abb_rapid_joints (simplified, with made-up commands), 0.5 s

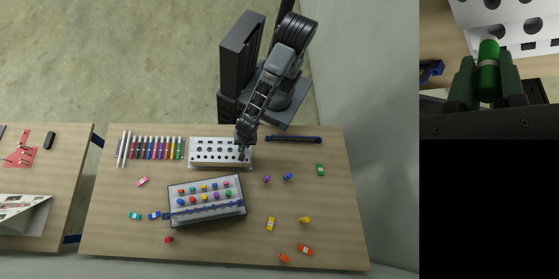R joints 94 11 137 2 32 -36, 44 -305 1002, 2 0 -100, -86 -51 -1, 24. Torso joints 590. Base. Camera 149 -657 1934, -25 28 -92, 84 54 -6
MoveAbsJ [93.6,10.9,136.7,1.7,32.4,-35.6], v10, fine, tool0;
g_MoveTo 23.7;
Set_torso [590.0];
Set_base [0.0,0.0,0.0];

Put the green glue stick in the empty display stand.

MoveAbsJ [95.3,15.4,135.8,1.4,28.1,-37.0], v50, fine, tool0;
g_MoveTo 0.0;
Set_base [-0.1,0.0,0.0];
